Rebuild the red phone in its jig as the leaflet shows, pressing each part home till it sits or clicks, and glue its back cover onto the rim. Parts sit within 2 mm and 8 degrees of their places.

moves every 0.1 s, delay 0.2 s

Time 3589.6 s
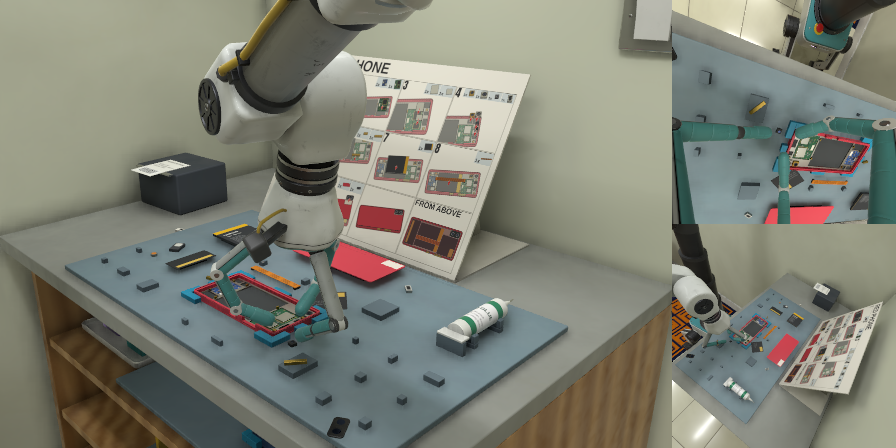C520 R489599421487597520447476582034t500476668i520512668m480512667e514479330

R494506506
R497506502
R498506500
R498505499e502499507
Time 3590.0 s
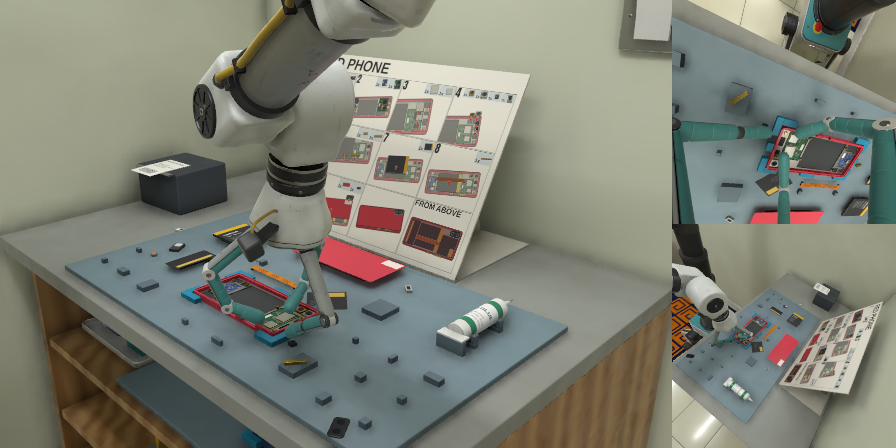C520 R485601425486597520444476579034t500476668i520512668m480512667e514481335

R499504498
R501502496
R502502494
R503501493
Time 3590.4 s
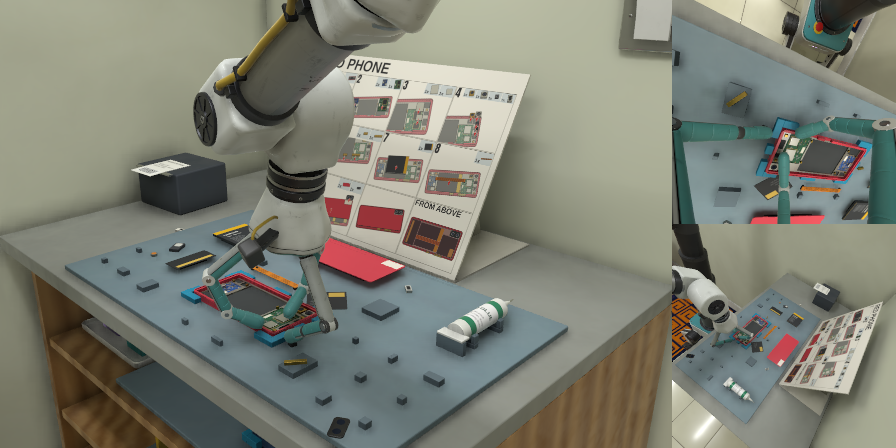C520 R485603425486597520444476579034t500476668i520512668m480512667e514482336

R503501493
R502501494
hold
R499500499
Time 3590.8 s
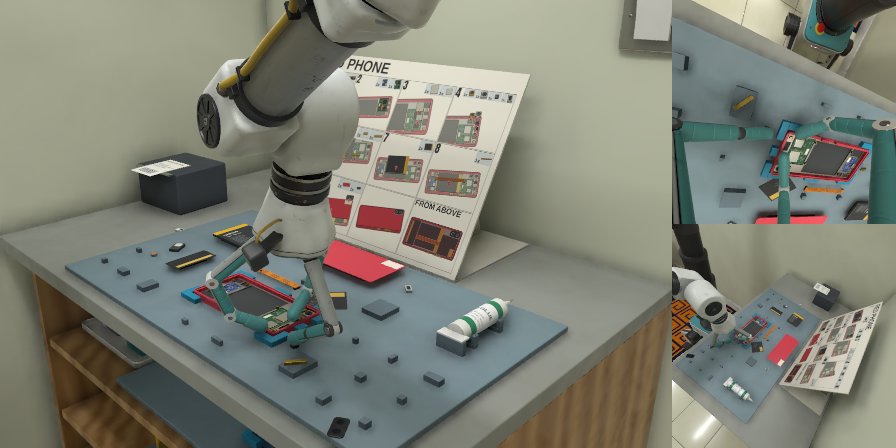C520 R487603424486597520444476579033t500478667i520512668m480512667e514481335

R498500500t500498501
hold
hold
hold
R498493500t500505500i496497500m504498500
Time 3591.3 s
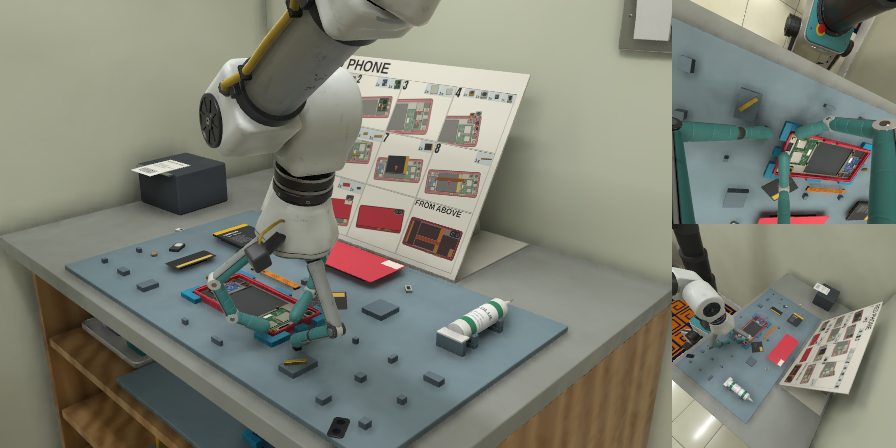C520 R487603423486597520444476579033t500477667i520512668m480512667e514480334

R499487498499500499500
R502486494494500495500t500505500i495497500m504498500
R505491489489500492500t500505500i495498500m504497500
R507496487486500490500i496498500m504497500
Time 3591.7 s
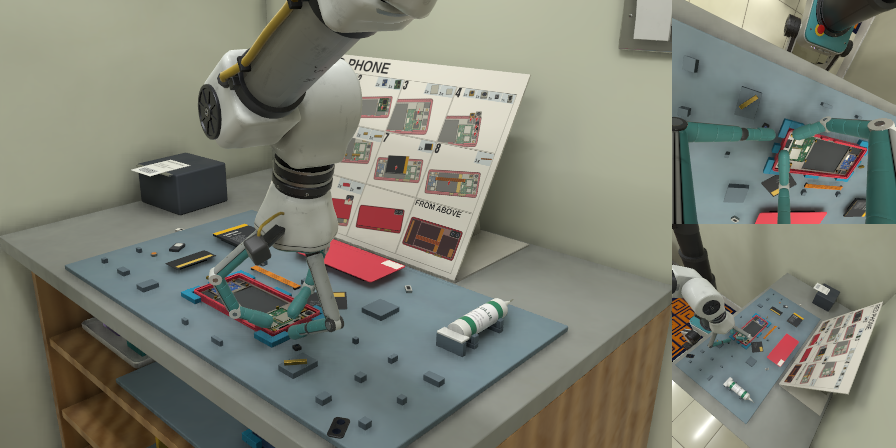C520 R487600423486597519444476579025t500481668i516509668m483510667e514480333

R508499488486500490500t500502499i497498499m502499499
R506500490489500492500t500505497i495497497m505497497
R503500493492500495500t500501500i501500500m501500500
R501500496496500497500i502501501
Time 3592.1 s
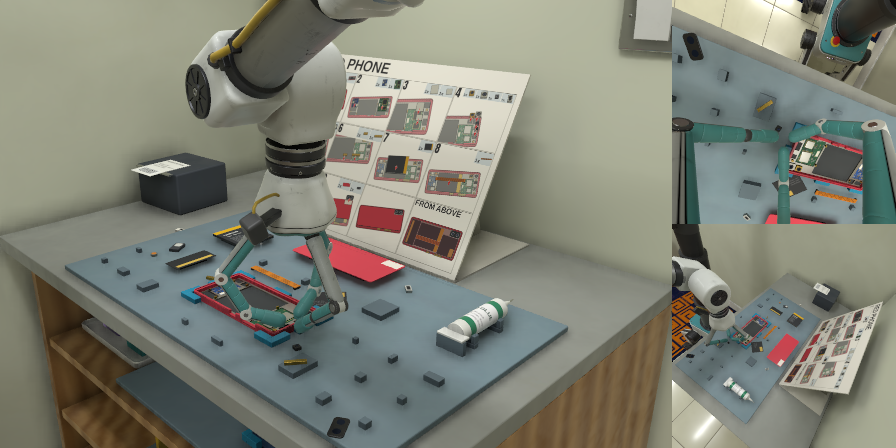C520 R491599418497600505442494581015t500486667i511507667m487507667e515479337

hold
hold
hold
hold
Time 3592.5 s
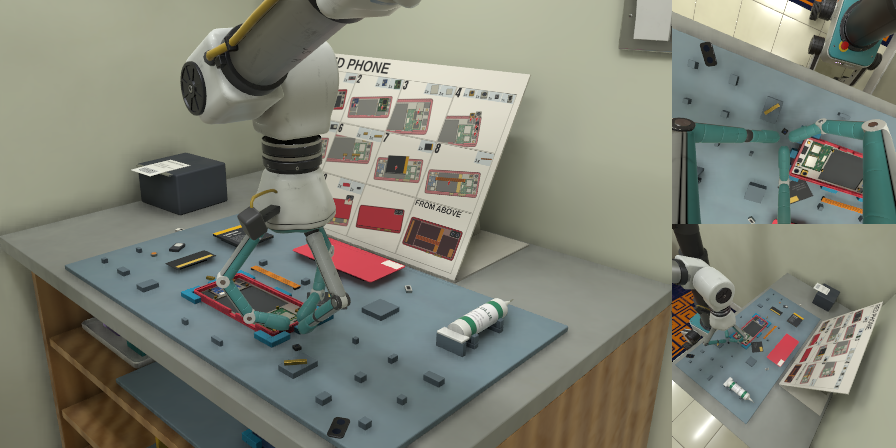C520 R492599416500600500442500581014t500487667i512507667m488507667e515480340

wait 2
R498501499500505500500
R498502499500511500500
R498502500500521500500
R498503500500529500500
R498503500500536500500e499505502
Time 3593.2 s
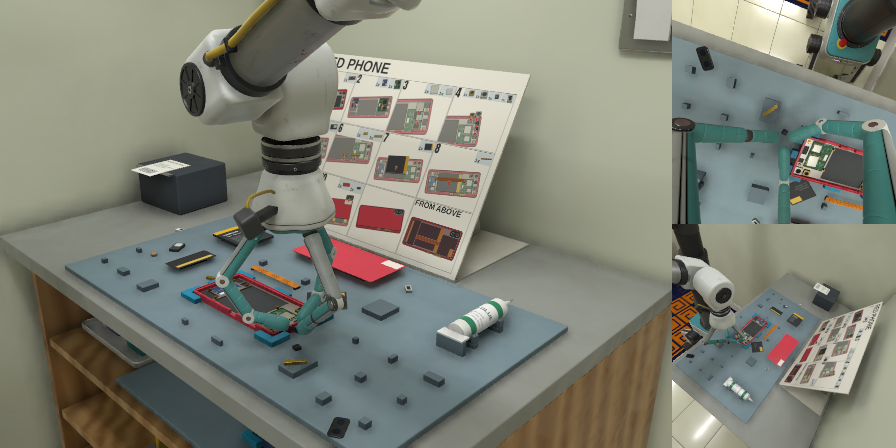C520 R492599416500600500448500585014t500487667i512507667m488507667e515480340

R498504499500539500500
R498503500500540500500
R498504499500539500500
R498504500500539500500
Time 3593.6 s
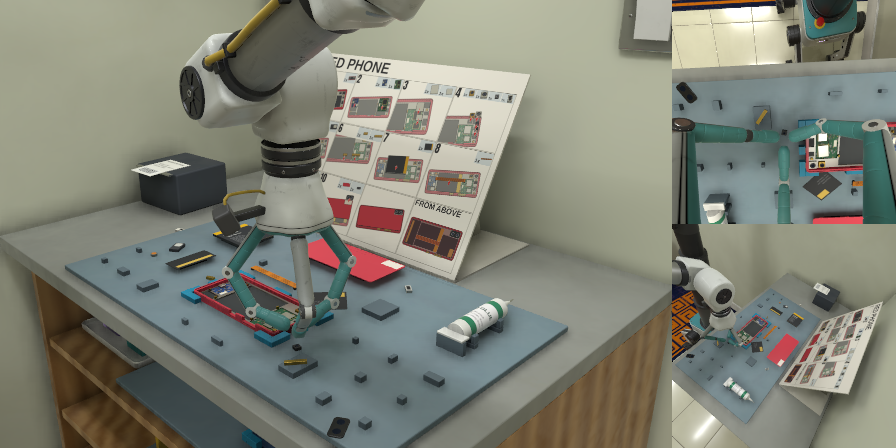C520 R492600416500600500485500599014t500487667i512507667m488507667e515482339

R498504500500540500500
R498503500500540500500
R498503499500540500500e498505501
R498503500500539500500
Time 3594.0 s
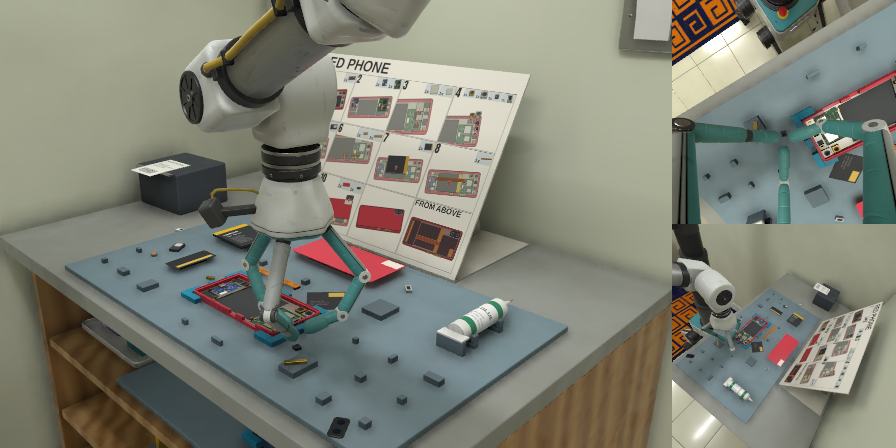C520 R492601416500600500531500595014t500487667i512507667m488507667e514484338

R498504500500538500500
R498503500500535500500
R498503499500530500500
R498504500500522499500
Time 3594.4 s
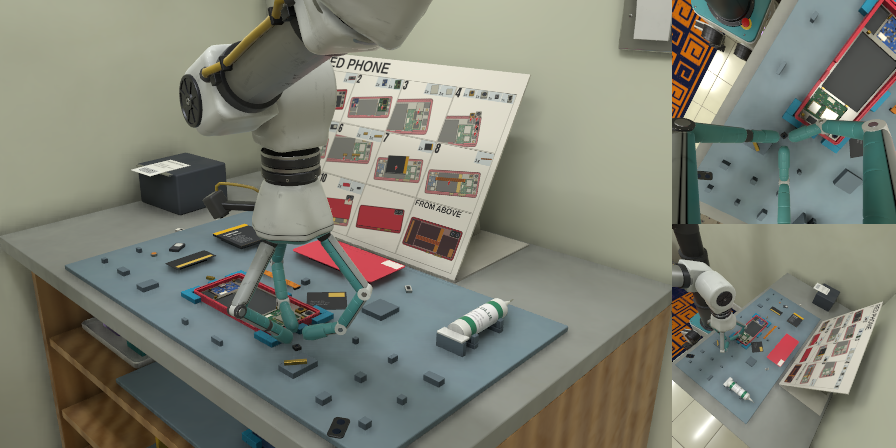C520 R491602416500600500569500572014t500487667i512507667m488507667e513486338

R498506500500515499500
R498508500
R499509500
R498507499500501500500
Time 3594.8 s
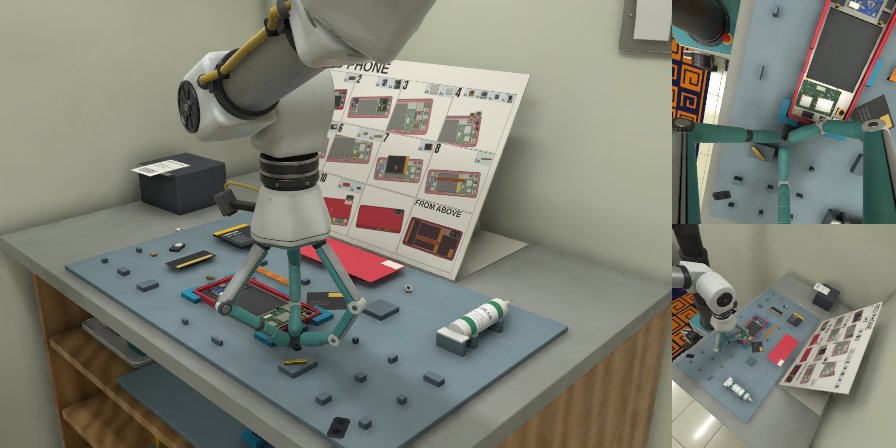C520 R491603416500600500585500553014t500487667i512507667m488507667e512488337

Rt500502500i498499500m502499500
Rt500505500i496498500m504498500
Ri496498500
Rt500505500i496498500m504498500
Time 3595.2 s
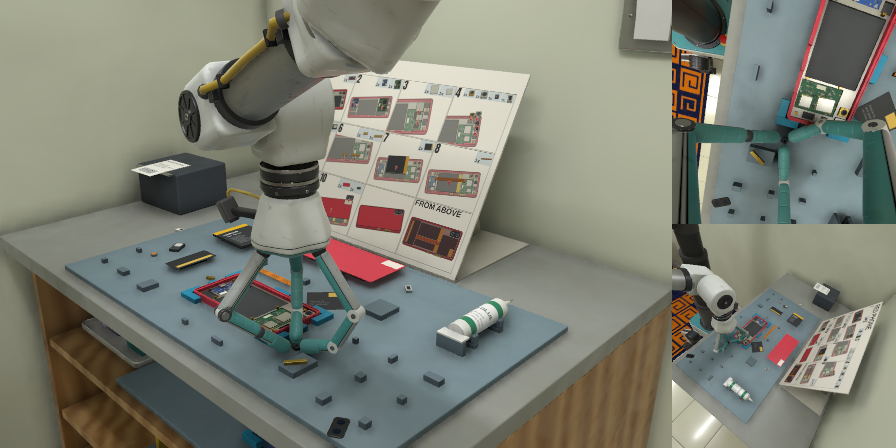C520 R491605416500600500586500551012t500488667i511506667m489506667e512490337

Rt500505500i496498500m504498500
Rt500499500i500499500m500499500
Rt500501499i497498498m503498498
Rt500503497i495497496m505497496
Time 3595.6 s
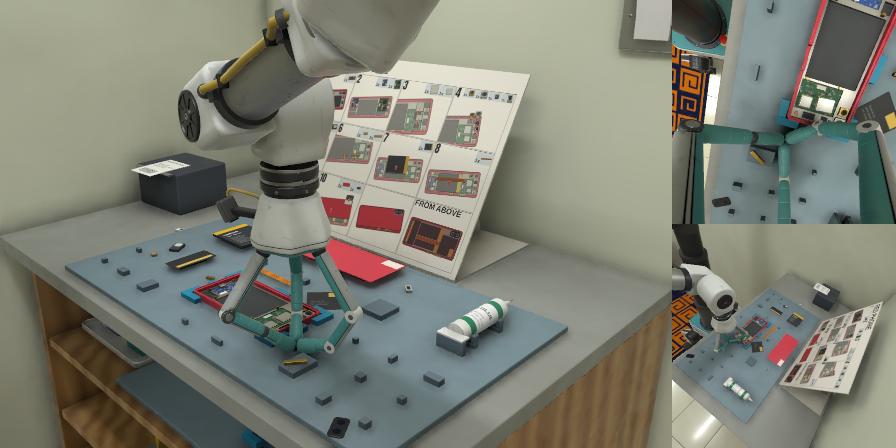C520 R491605416500600500586500551004t500494668i508505668m492505668e512490337

hold
Rt500504498i493497496m507497496
Rt500505498i492496496m507496496
Rm508496495
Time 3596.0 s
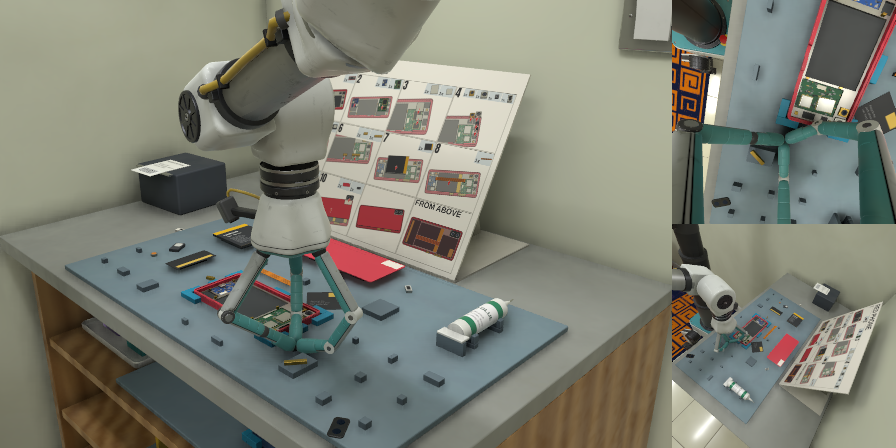C520 R491605416500600500586500551004t500493666i508504667m492504667e512490337

Ri492496495
hold
hold
R499500500
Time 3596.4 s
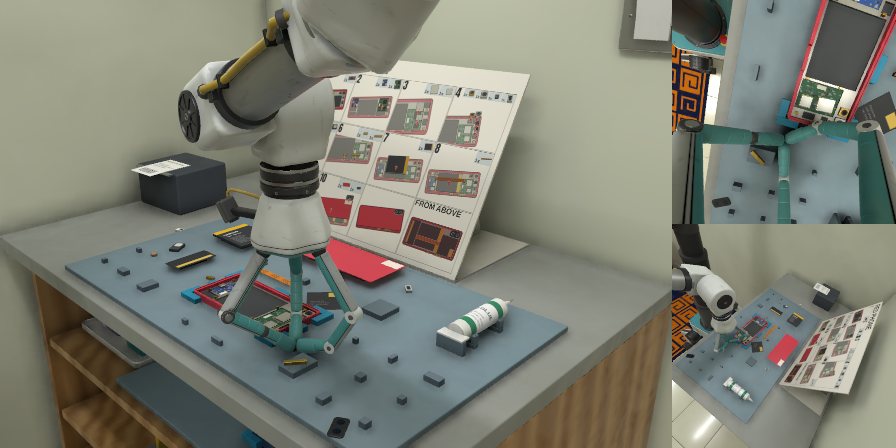C520 R491605416500600500586500551004t500494666i508504667m492504667e512490337

R499498500
R499495500
R498493500
R498491500
R498491499
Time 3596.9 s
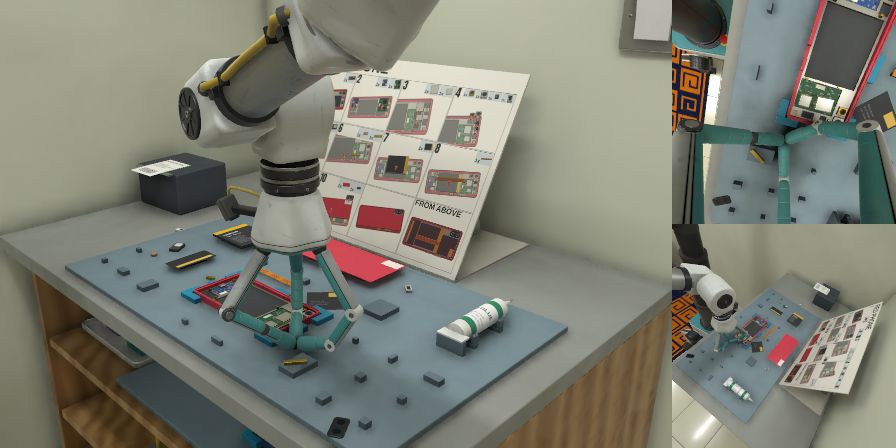C520 R491604416500600500586500551004t500494667i508504667m492504667e512489337

R499492499
R499493499
hold
hold
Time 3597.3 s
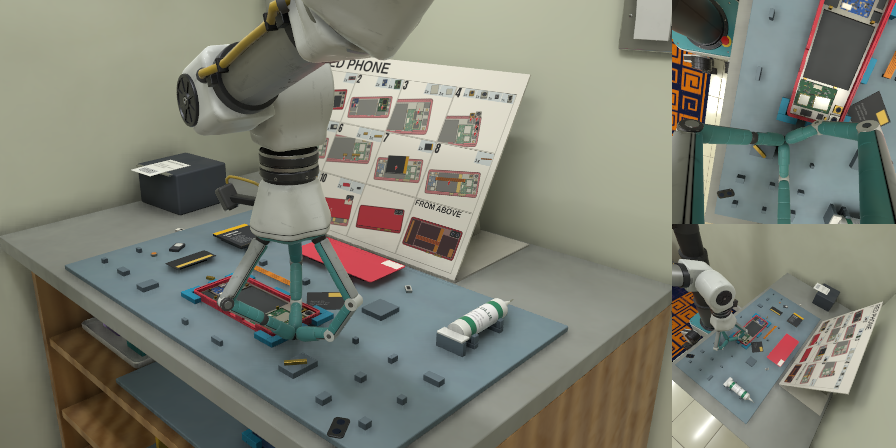C520 R491601416500600500586500551004t500494667i508504667m492504667e512488336

hold
hold
R499499509500496500500
R499499519500491500500e504500521
R499498532500484500500
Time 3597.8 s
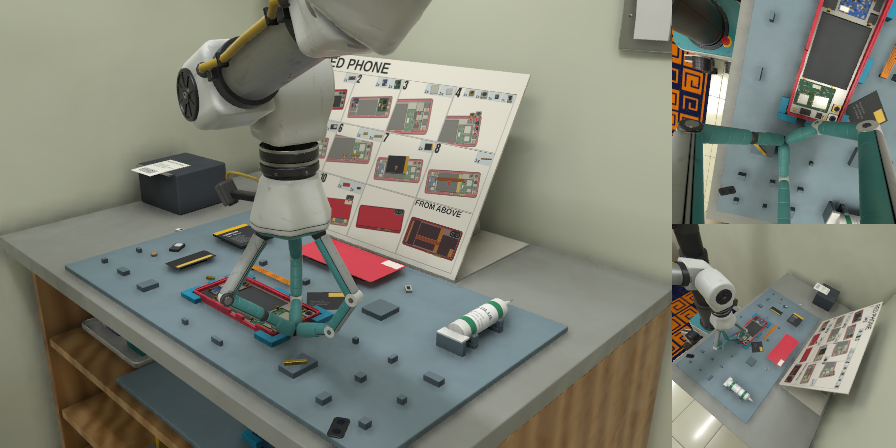C520 R491600416500600500586500551004t500494667i508504667m492504667e512488336

R499500538500480500500
R499503533500483500500
R498506522500489500500
R498505510
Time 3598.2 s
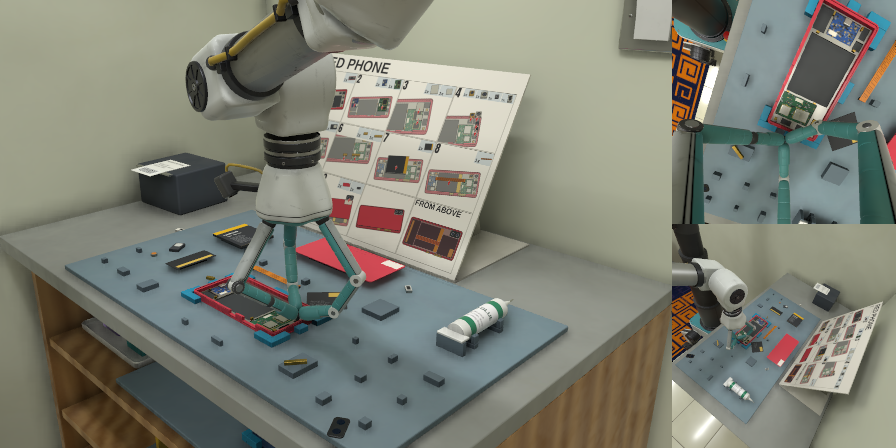C520 R491600426500600500576500565004t500494667i508504667m492504667e513488344

R498503504
R499501501500499499500i491497495
R499501500
hold
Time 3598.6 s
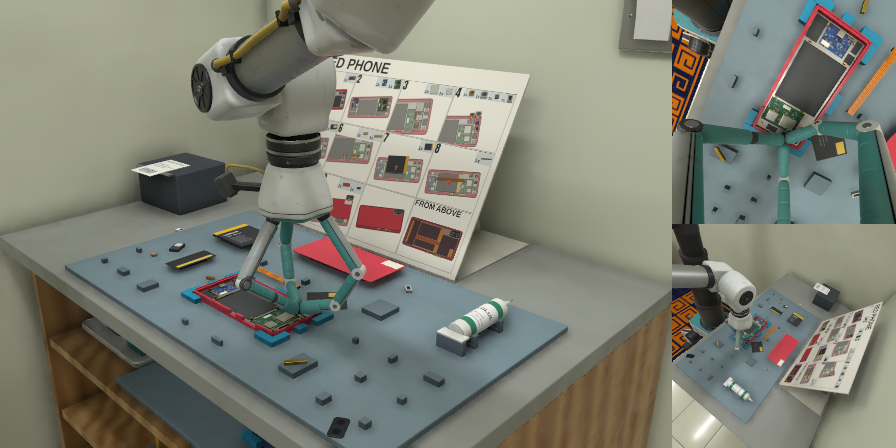C520 R491601431500600500571500570004t500494667i508504667m492504667e513490349

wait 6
R498502500
R498504500
R498506500
R499506500
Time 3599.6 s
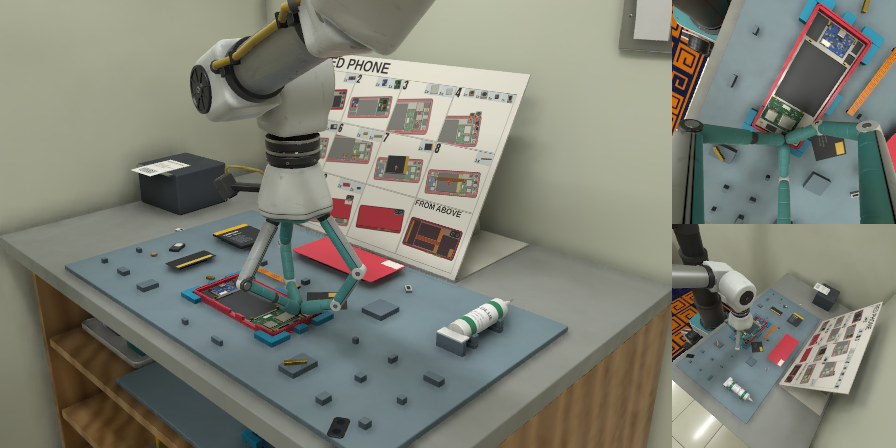C520 R492602431500600500571500571004t500494667i508504667m492505667e513490350

hold
Rt500503498i493498496m506497496
Rt500501499i497499499m502499499
Rt500499500i501500500m499500500
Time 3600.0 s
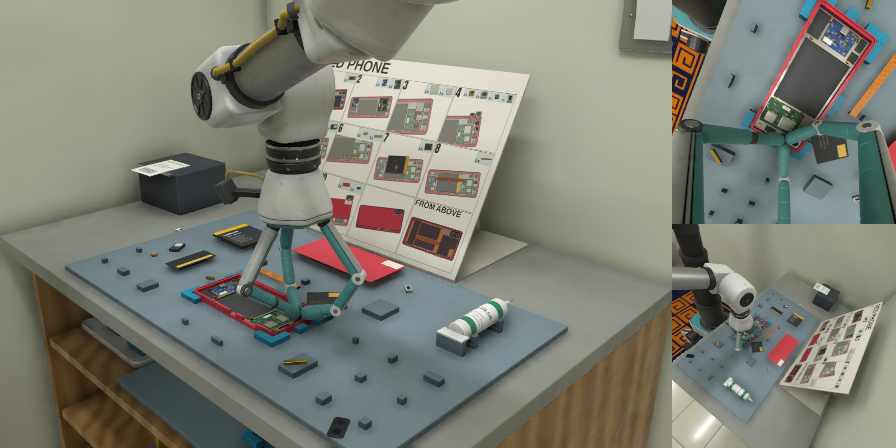C520 R492603431500600500571500571004t500494667i508504667m492505667e513491350

Rt500498500i501501500m499501500
Rt500498500i502501500m498501500
Rt500497500
Rt500497501
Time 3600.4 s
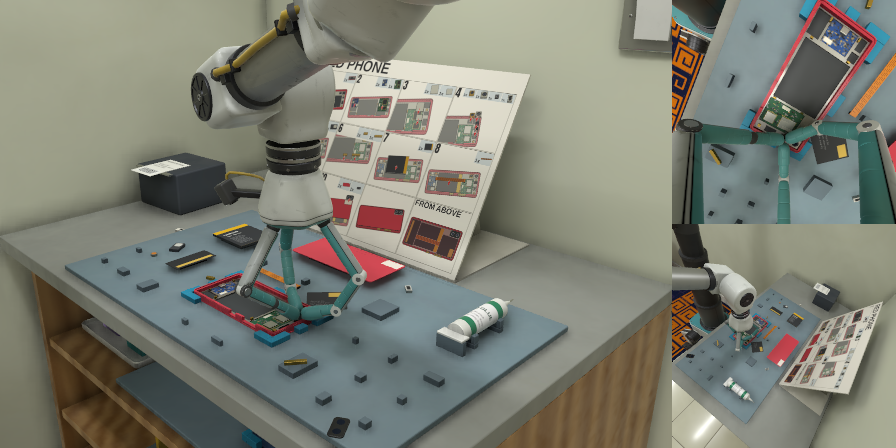C520 R492603431500600500571500571005t500493666i508505667m492505667e513491350

hold
hold
R498499499
R498497499t500497500i502502500m498501500
R498493499t500494500i505503500m495503500
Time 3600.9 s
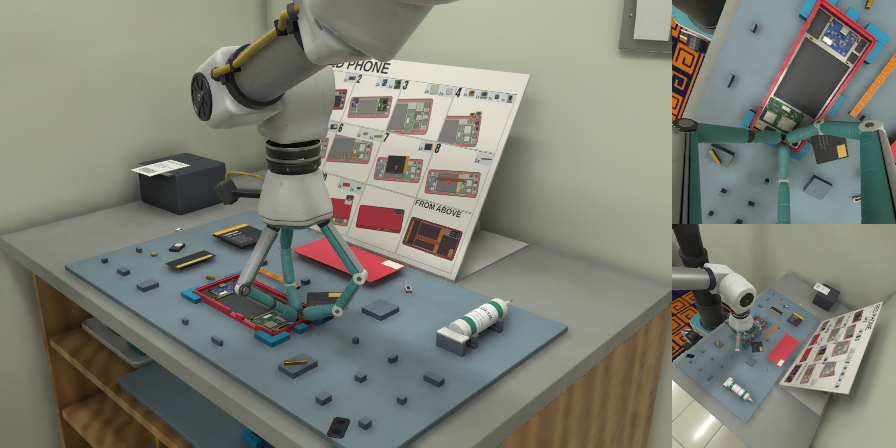C520 R492603431500600500571500571010t500489667i510505668m490506667e513491350

R499491500
R499492500t500497500
hold
hold
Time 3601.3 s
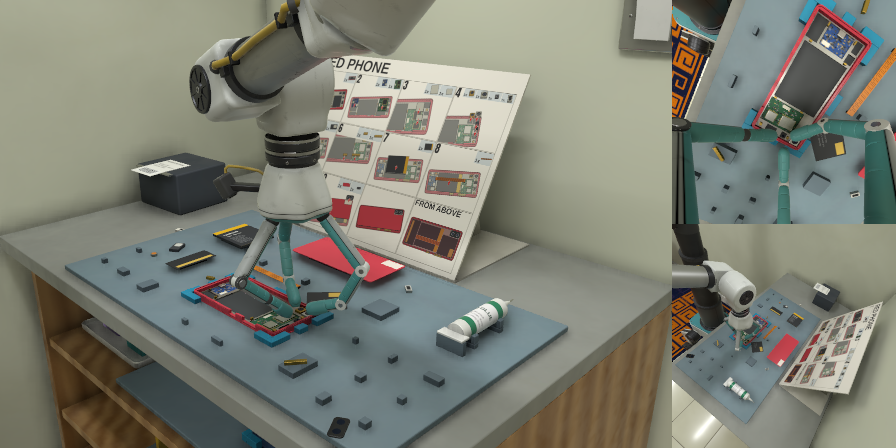C520 R491601431500600500571500571021t500483667i514508668m486508668e513490350

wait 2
R499501500502500499500t500499500i501501500m499501500
R500502501504500497500
R502503502507500493500
R504503504510500490500
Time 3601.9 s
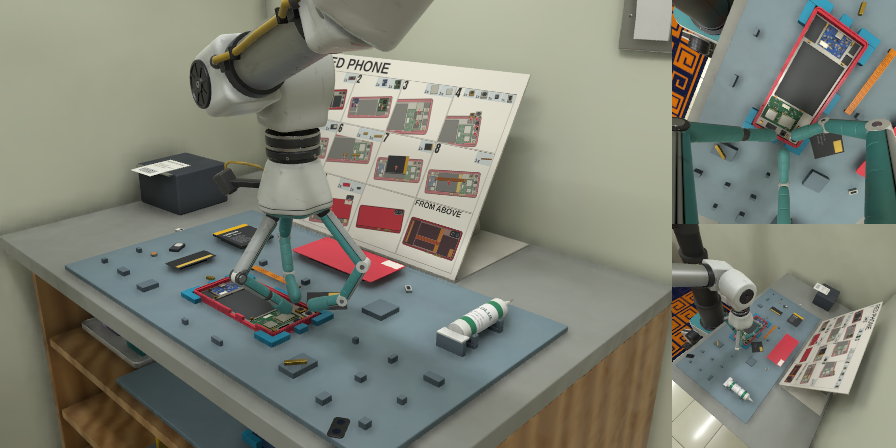C520 R492600431500600500571499571022t500482667i515509668m485509668e513490349

R504503505511500489500
R503503505510500490500
R502503504508500492500
R501503502505500494500
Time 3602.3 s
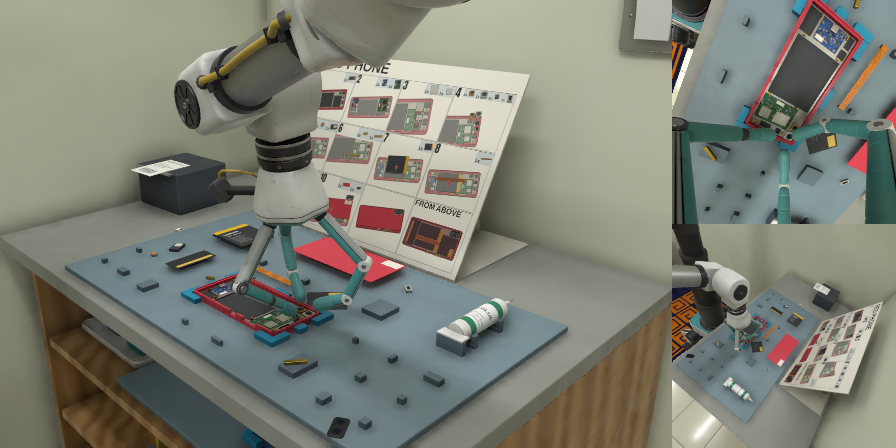C520 R494601433509599510570487570024t500482667i516509668m484509668e512491346

R500503501503500497500
R499505500
R499506500e501500504
R499506500e501500505
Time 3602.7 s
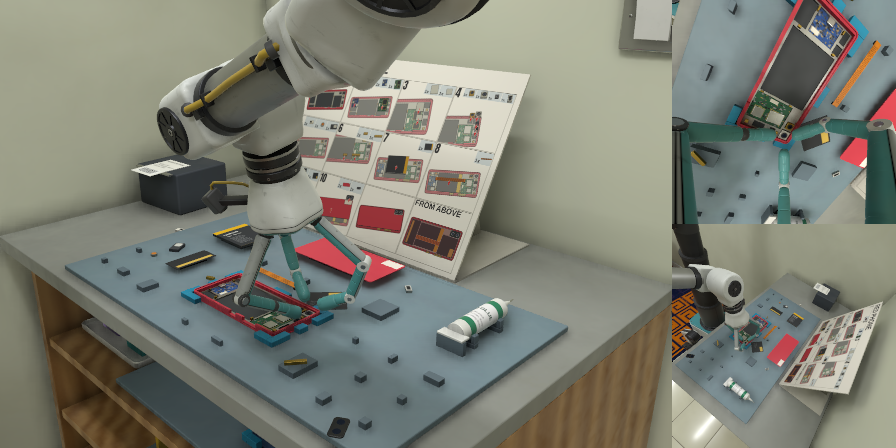C520 R495602434517597517569477569024t500482667i516509668m484509668e511493343

hold
hold
hold
Rt500498502
